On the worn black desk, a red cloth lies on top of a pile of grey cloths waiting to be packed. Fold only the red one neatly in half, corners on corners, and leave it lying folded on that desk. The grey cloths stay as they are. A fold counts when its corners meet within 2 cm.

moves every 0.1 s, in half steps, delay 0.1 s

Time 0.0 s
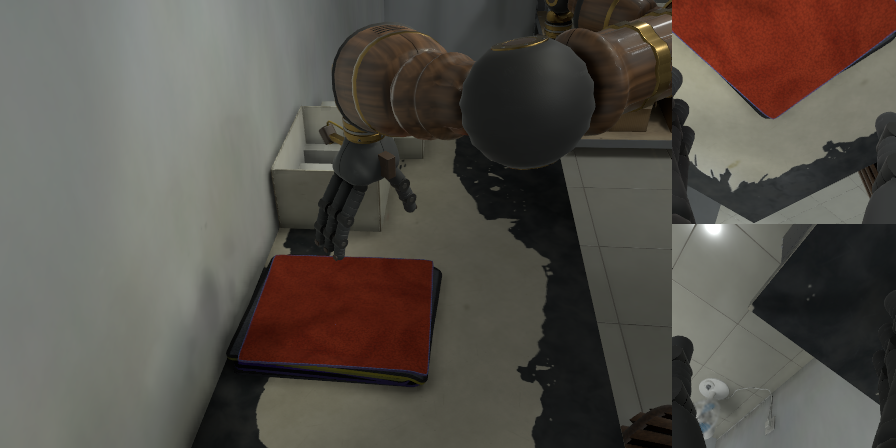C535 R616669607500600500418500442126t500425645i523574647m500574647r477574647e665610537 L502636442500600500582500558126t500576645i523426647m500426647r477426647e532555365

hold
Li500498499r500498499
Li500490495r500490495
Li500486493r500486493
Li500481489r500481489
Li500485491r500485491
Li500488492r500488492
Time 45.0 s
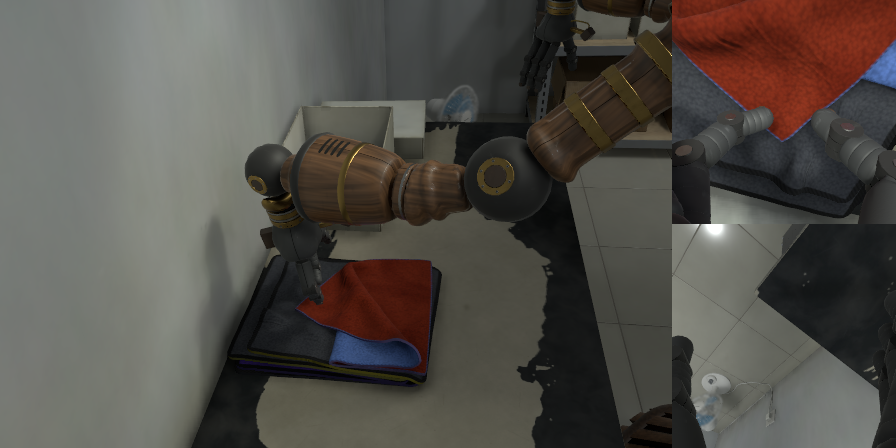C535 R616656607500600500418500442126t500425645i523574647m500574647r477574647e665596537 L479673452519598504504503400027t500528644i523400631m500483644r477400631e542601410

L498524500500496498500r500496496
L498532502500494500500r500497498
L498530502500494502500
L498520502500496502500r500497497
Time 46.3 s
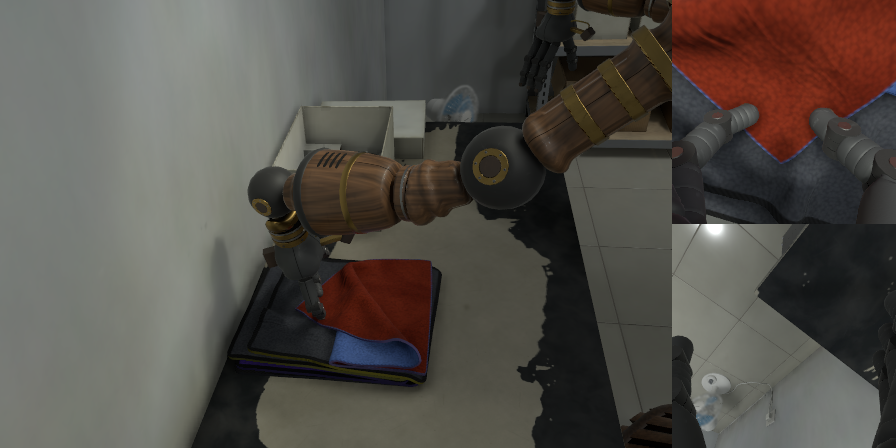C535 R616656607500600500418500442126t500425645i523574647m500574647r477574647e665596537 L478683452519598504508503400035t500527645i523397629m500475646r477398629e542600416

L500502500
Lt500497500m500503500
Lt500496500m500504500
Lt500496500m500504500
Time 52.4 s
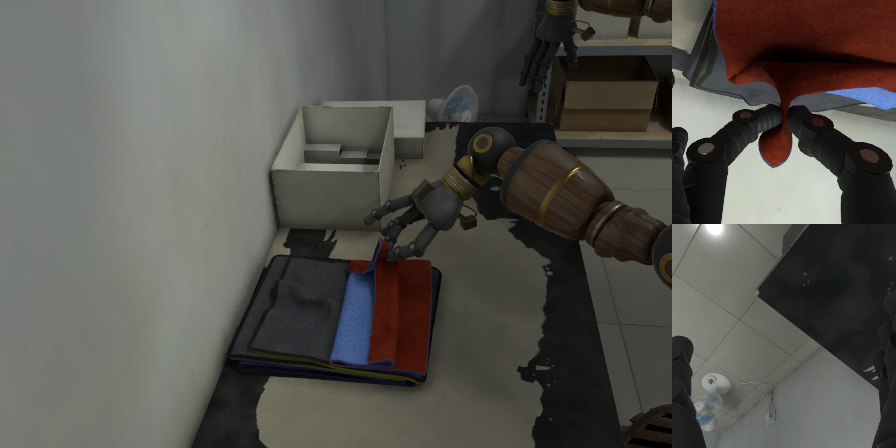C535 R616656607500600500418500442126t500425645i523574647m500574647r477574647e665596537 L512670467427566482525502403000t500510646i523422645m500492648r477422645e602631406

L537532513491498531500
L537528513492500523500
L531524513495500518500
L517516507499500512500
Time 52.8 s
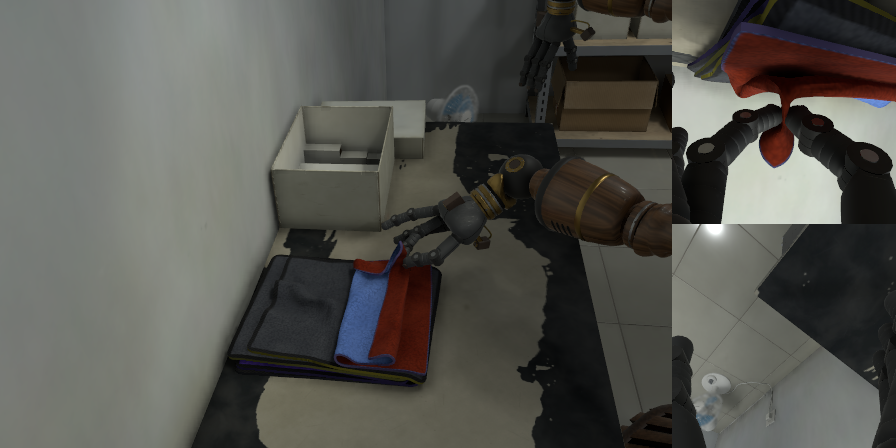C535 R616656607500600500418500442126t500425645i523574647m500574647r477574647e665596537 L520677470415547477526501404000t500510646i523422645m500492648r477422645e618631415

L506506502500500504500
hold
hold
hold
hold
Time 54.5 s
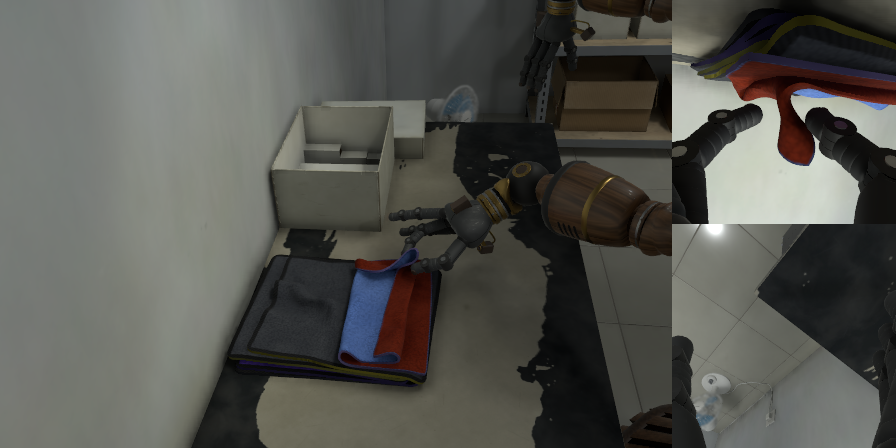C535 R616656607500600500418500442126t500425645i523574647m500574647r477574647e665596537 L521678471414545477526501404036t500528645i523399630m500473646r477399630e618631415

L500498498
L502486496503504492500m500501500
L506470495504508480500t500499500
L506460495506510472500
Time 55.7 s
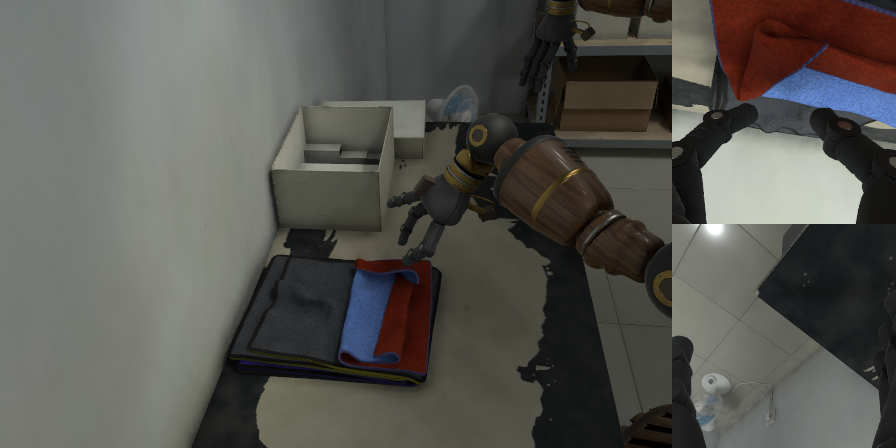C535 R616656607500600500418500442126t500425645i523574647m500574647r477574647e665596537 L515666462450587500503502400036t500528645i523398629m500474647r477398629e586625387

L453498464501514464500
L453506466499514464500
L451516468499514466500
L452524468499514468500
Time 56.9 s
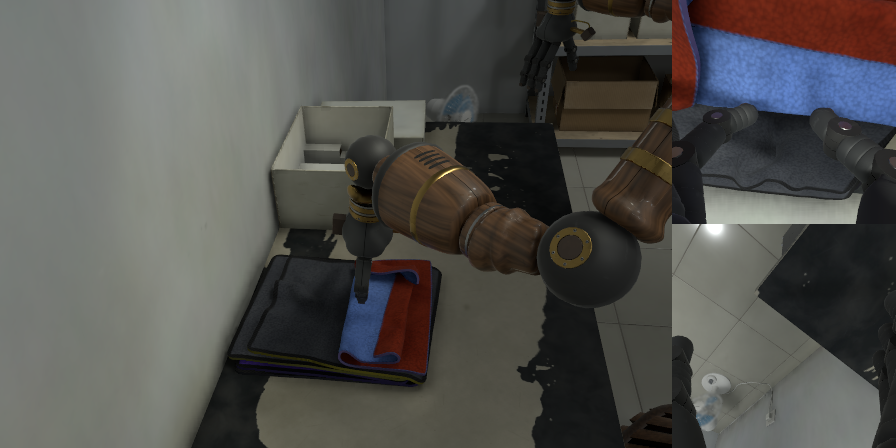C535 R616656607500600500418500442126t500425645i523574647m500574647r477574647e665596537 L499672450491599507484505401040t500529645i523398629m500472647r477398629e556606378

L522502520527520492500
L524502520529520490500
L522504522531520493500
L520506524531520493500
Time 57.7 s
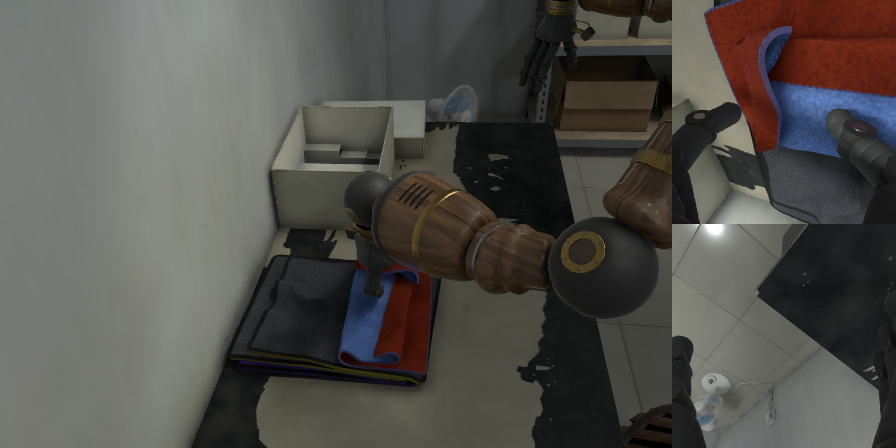C535 R616656607500600500418500442126t500425645i523574647m500574647r477574647e665596537 L509675463511589544459544420059t500539645i523398629m500462646r477398629e558605374

L516502546
L512500547
L512498547
L514498547
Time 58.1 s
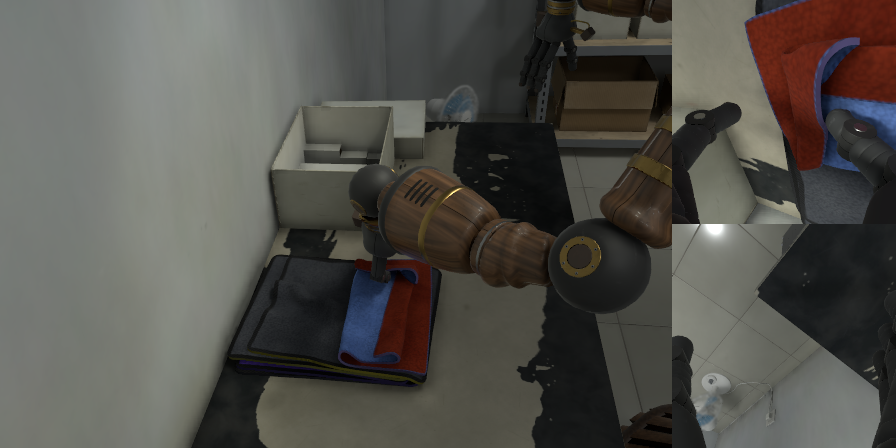C535 R616656607500600500418500442126t500425645i523574647m500574647r477574647e665596537 L512676473512589545457545422059t500539645i523398629m500462646r477398629e561612383

L516498546
L516498546
L516498544
L515498541
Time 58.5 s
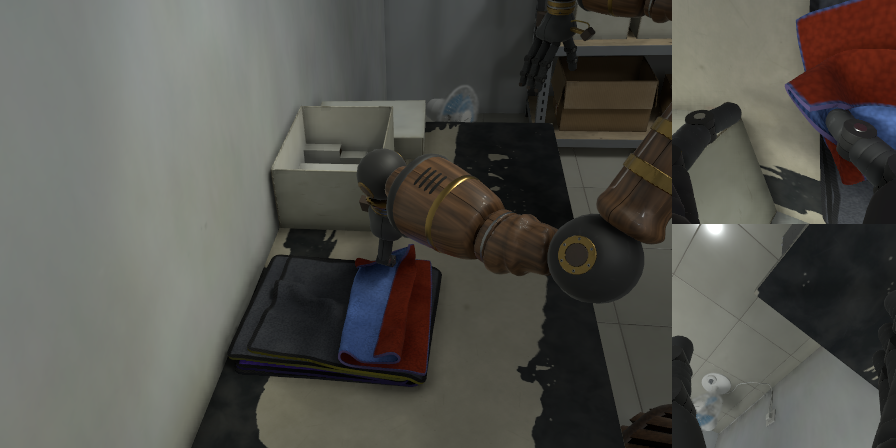C535 R616656607500600500418500442126t500425645i523574647m500574647r477574647e665596537 L516675483512589545457545422059t500539645i523398629m500462646r477398629e564617392

L512498527
L505498510
hold
hold
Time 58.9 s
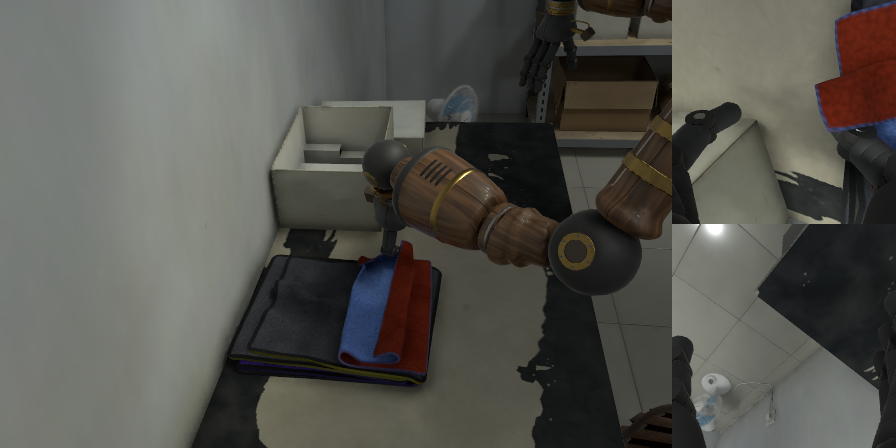C535 R616656607500600500418500442126t500425645i523574647m500574647r477574647e665596537 L517675487512589544457545422059t500539645i523398629m500462646r477398629e565618395

L486502497504494498500t500495500m500505500
L472504496506490497500
L466504495508488497500t500495500m500505500
L466502495508486497500t500495500m500505500
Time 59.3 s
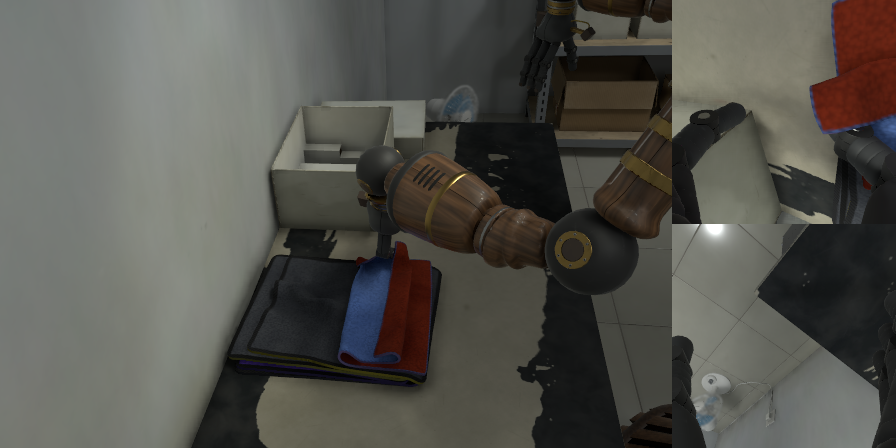C535 R616656607500600500418500442126t500425645i523574647m500574647r477574647e665596537 L513676487512587548462548421052t500536645i523398629m500466647r477398629e564617395

L466502497506488499500t500495500m500505500
L466500499504490498500t500499500m500501500
L466500501502490498500t500493499i500501501m500510498r500501501
L466500503502490498500t500497500i500500499m500502500r500500499
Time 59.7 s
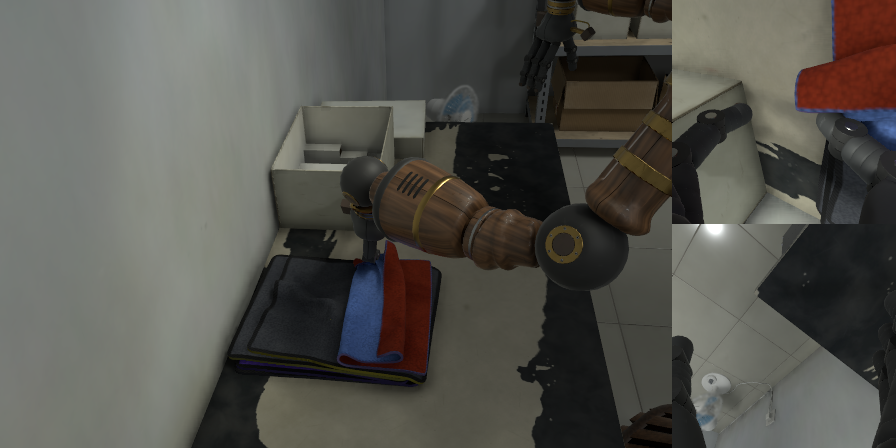C535 R616656607500600500418500442126t500425645i523574647m500574647r477574647e665596537 L505676486508585553471553420042t500532645i523398630m500472646r477398629e560615396

L467500505504490500500t500494499i500501501m500508499r500501501
L471500506504492500500t500500501i500498498m500498501r500499499
L482498502t500501500
L494498500500498500500i500498498
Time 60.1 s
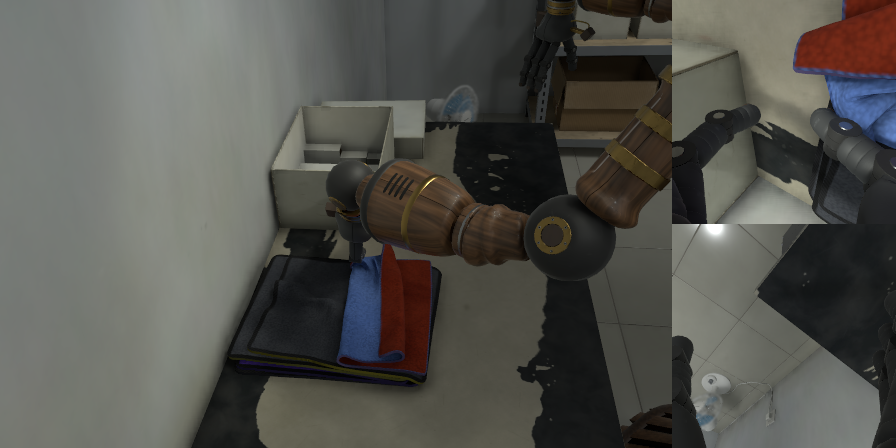C535 R616656607500600500418500442126t500425645i523574647m500574647r477574647e665596537 L498676487506583555476555420037t500529645i523399631m500474646r477398630e558614398

Li500498498m500498500r500498498
hold
L500496500i500498498m500501500r500498498
L498478496494496501500t500496500i500499499m500506499r500499499
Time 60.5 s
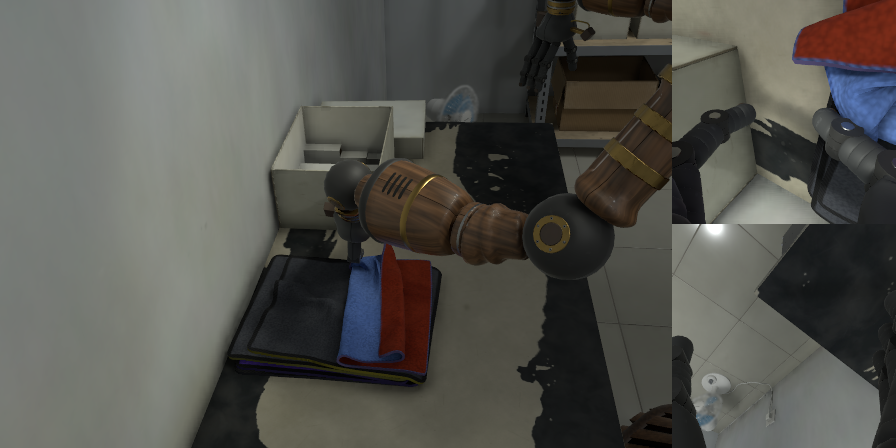C535 R616656607500600500418500442126t500425645i523574647m500574647r477574647e665596537 L498676487506583555476554420039t500530645i523400631m500473647r477399631e558614398

L495462490486494505500t500498500i500498498m500501500r500498498
L490464471477490506500t500496499i500498498m500505499r500498499
L488474451471488506500t500500501i500496496m500498500r500497497
L486484431469486507500t500501500r500498498
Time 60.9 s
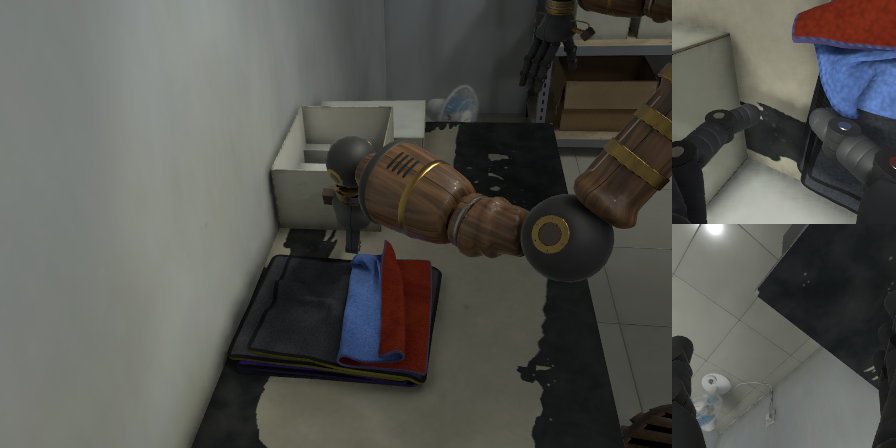C535 R616656607500600500418500442126t500425645i523574647m500574647r477574647e665596537 L496669481499591541480540410032t500527645i523400632m500476646r477399630e556612394

L489492419467488507500
L498500422465492505500i500497498
L507506434465496505500
L513512445469498505500
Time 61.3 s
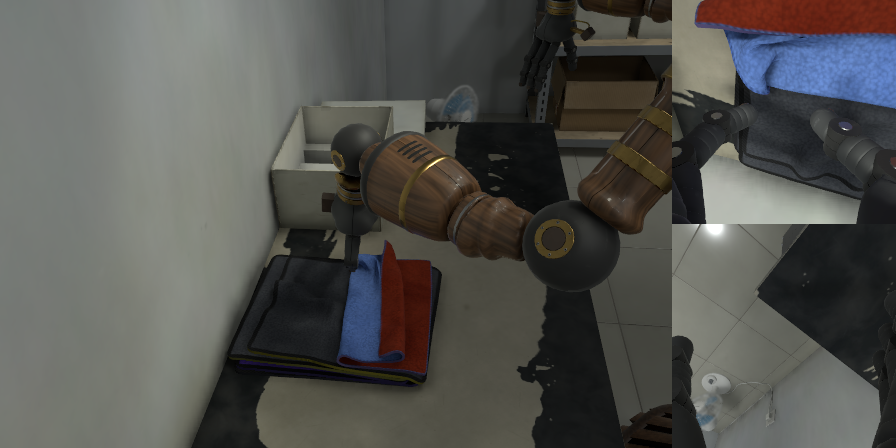C535 R616656607500600500418500442126t500425645i523574647m500574647r477574647e665596537 L495669463492598516485515402036t500528645i523399630m500474646r477397629e556610388

L514514455474500504500
L508510473484500501500i500499499
hold
hold
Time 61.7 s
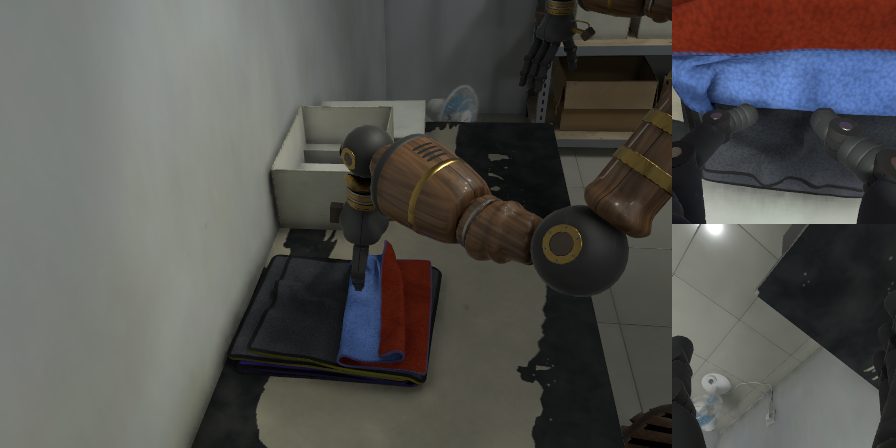C535 R616656607500600500418500442126t500425645i523574647m500574647r477574647e665596537 L497671457491599504486503401036t500528645i523398629m500474646r477397629e557611388

hold
hold
L497500508514504497500
L495502516529508494500
L495504518533510493500
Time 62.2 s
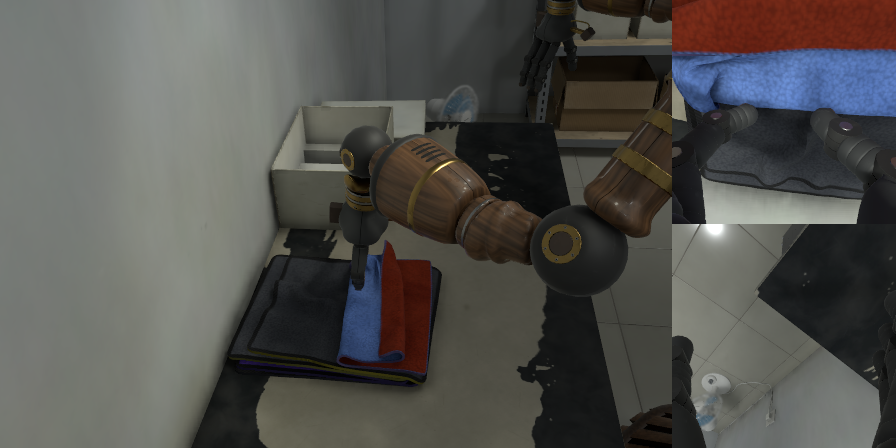C535 R616656607500600500418500442126t500425645i523574647m500574647r477574647e665596537 L497672458492599511484510402036t500528645i523397629m500474646r477397629e556609385

L495506518533508493500
L495504518535508493500
L496504520535508495500
L496508524531508495500
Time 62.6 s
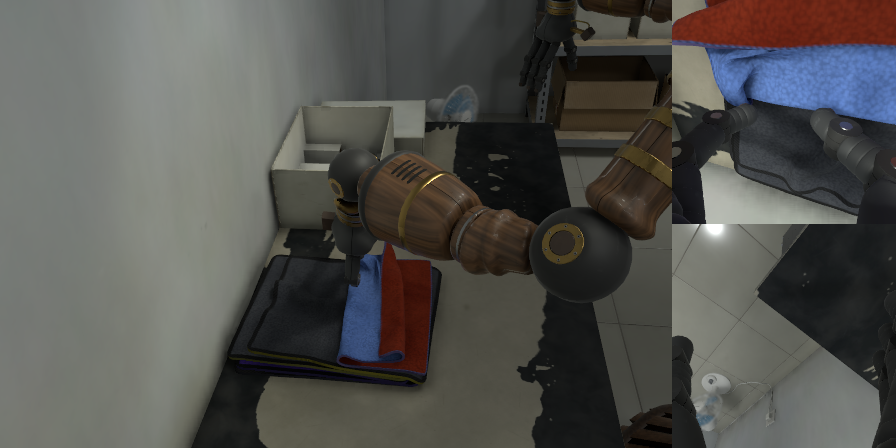C535 R616656607500600500418500442126t500425645i523574647m500574647r477574647e665596537 L496673463499593536478535409036t500528645i523397629m500474646r477397629e555606380

L496510526527508494500
L499512532525508494500
L501510534523506494500
L503506536514504495500
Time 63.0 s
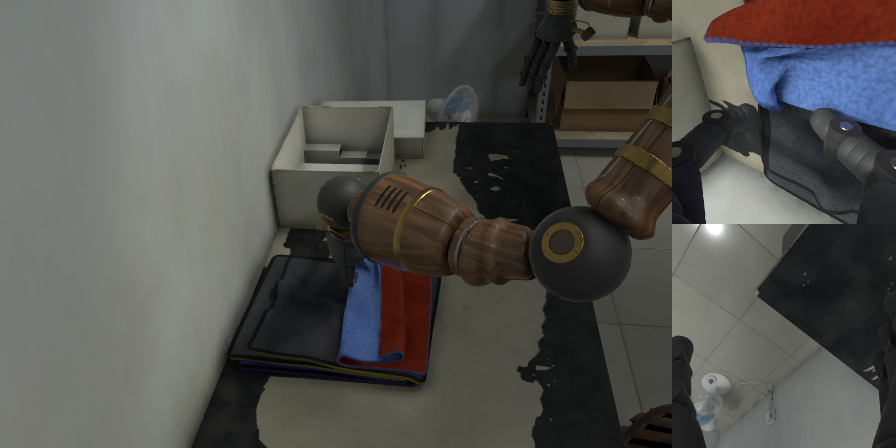C535 R616656607500600500418500442126t500425645i523574647m500574647r477574647e665596537 L495675470506584554475554419036t500528645i523397629m500474646r477397629e555608384

L505500537506504499500
L507500537
L505500537500502500500
L507498539
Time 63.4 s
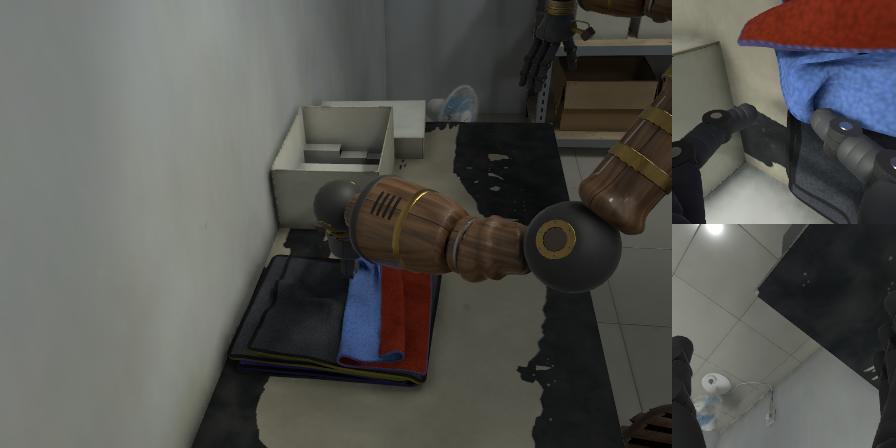C535 R616656607500600500418500442126t500425645i523574647m500574647r477574647e665596537 L496676477508581558474558423036t500528645i523397629m500474646r477397629e555610389

L507498537
L505500533
L504500528
L502498518t500499500
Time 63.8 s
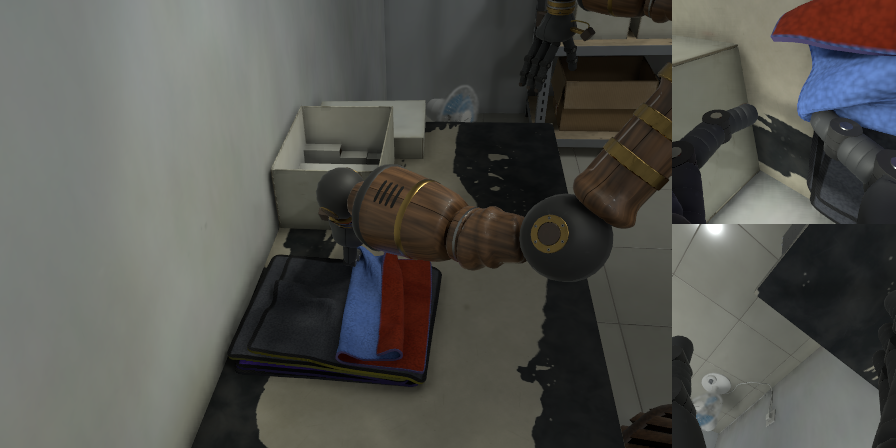C535 R616656607500600500418500442126t500425645i523574647m500574647r477574647e665596537 L497676486508581558474558423037t500528645i523397629m500474646r477397629e556613398

hold
L502498500502500500500
hold
hold
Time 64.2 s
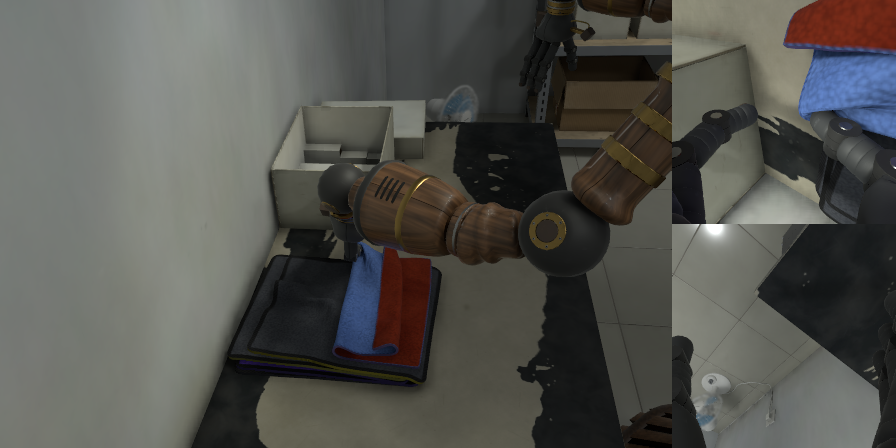C535 R616656607500600500418500442126t500425645i523574647m500574647r477574647e665596537 L498675488508581558474558423036t500528645i523397629m500474646r477397629e557613398

L495484492492496503500
L492470481482494504500
L491474467475490506500
L492484453471486508500
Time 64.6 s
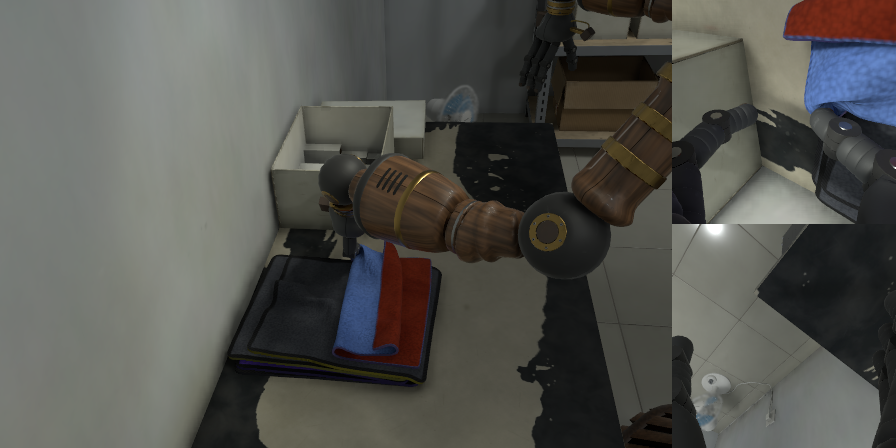C535 R616656607500600500418500442126t500425645i523574647m500574647r477574647e665596537 L496671485505586551475551417036t500528645i523397629m500474646r477397629e556612395

L493490441469484507500
L493494435469484505500
L498500434469488505500
L501504438469492505500
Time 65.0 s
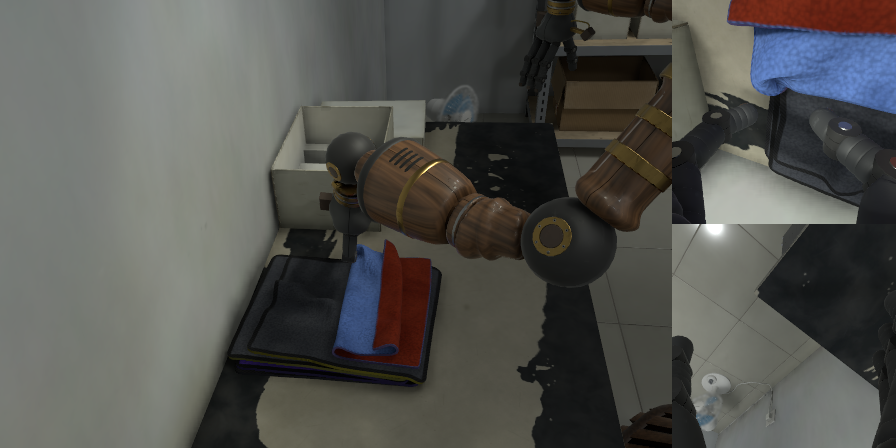C535 R616656607500600500418500442126t500425645i523574647m500574647r477574647e665596537 L495670471495595530484529406036t500528645i523397629m500474646r477397629e555610390

L505512442467496505500
L508520451467500505500
L513530467478500504500
L519534486488500501500
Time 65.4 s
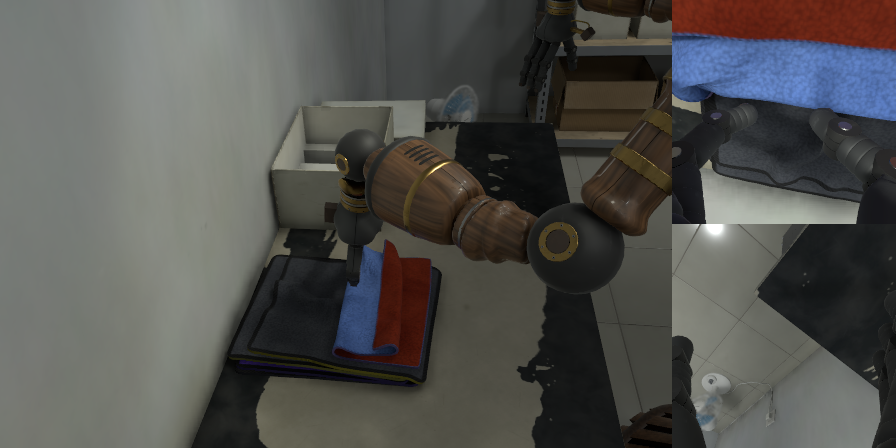C535 R616656607500600500418500442126t500425645i523574647m500574647r477574647e665596537 L496674459491599508485506401036t500528645i523397629m500474646r477397629e558612390

L529530492
L535520493
L541510493
L545504494
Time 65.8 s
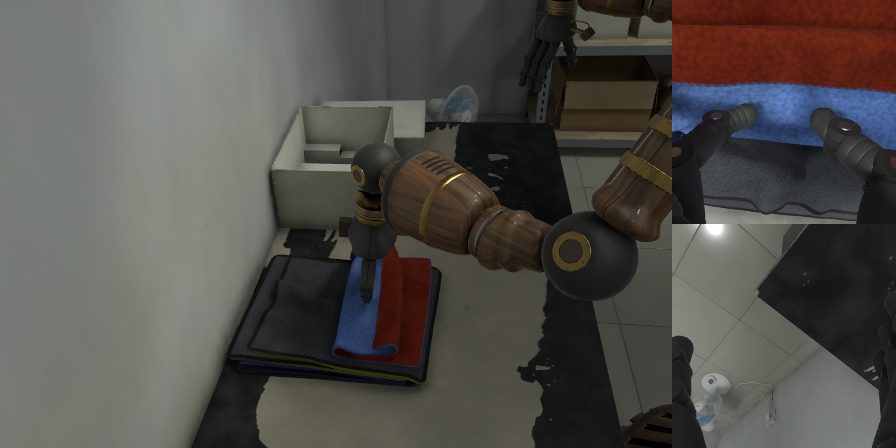C535 R616656607500600500418500442126t500425645i523574647m500574647r477574647e665596537 L502680457491599504485503401036t500528645i523397629m500474646r477397629e563615388

L545500494
L545500494
L545500494
L545500492
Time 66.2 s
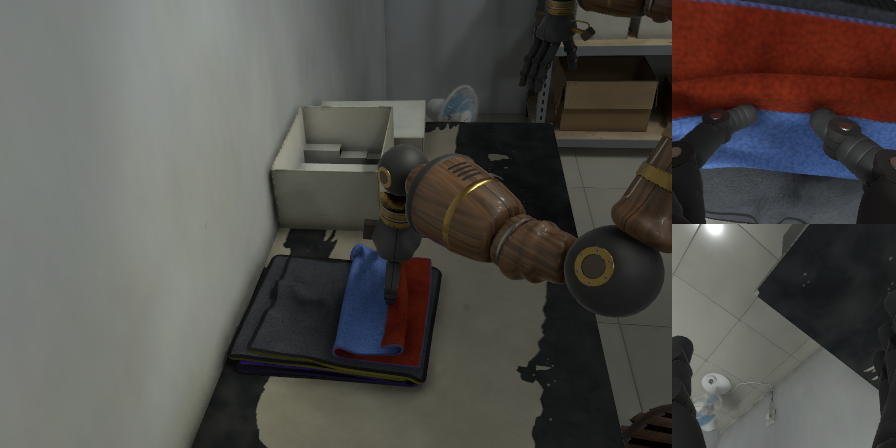C535 R616656607500600500418500442126t500425645i523574647m500574647r477574647e665596537 L511680456490599504485503401036t500528645i523397629m500474646r477397629e567616384

L545500492
L545500494
L545498494
L543494494
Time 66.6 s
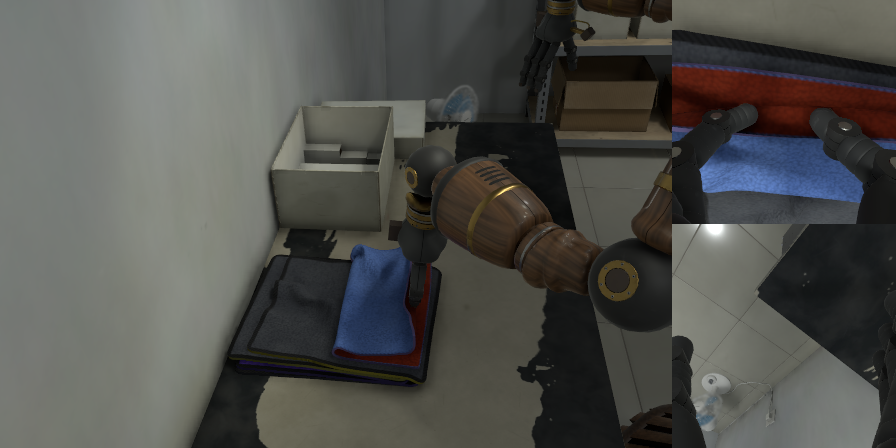C535 R616656607500600500418500442126t500425645i523574647m500574647r477574647e665596537 L522680454490599504485503401036t500528645i523397629m500474646r477397629e573617378

L533480495498500496500
L518468498497500490500
L496468502497500486500
L480474502499500488500
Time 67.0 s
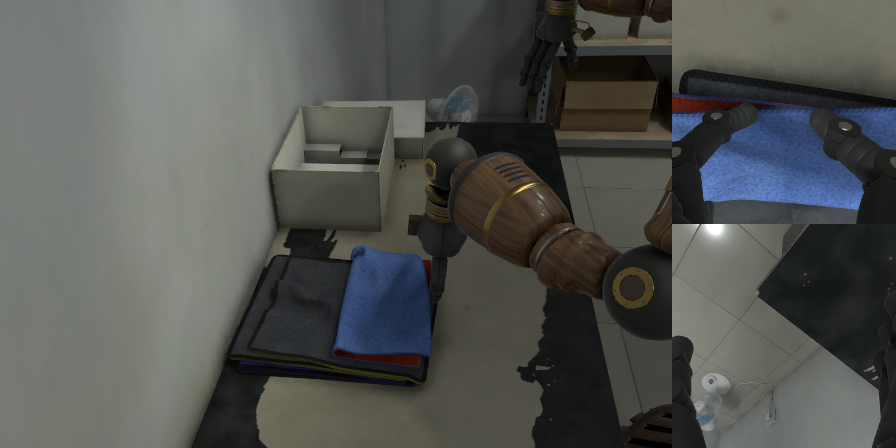C535 R616656607500600500418500442126t500425645i523574647m500574647r477574647e665596537 L528675453495600503485502401036t500528645i523397629m500474646r477397629e571615377

L482484501499500492500
hold
hold
hold
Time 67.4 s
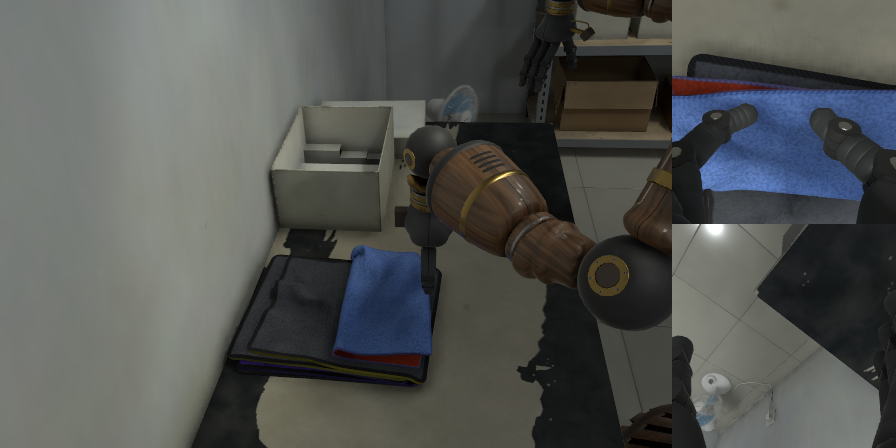C535 R616656607500600500418500442126t500425645i523574647m500574647r477574647e665596537 L525672454500600502486502401036t500528645i523397629m500474646r477397629e567614377

hold
hold
L500502500
hold
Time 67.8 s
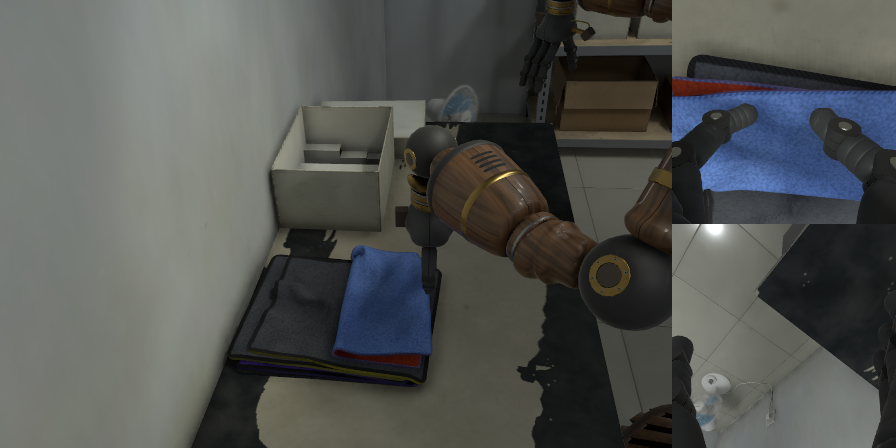C535 R616656607500600500418500442126t500425645i523574647m500574647r477574647e665596537 L525673454500600502486502401036t500528645i523397629m500474646r477397629e568614377

hold
L500500500
hold
hold
L486500499502498502500t500509500m500491500
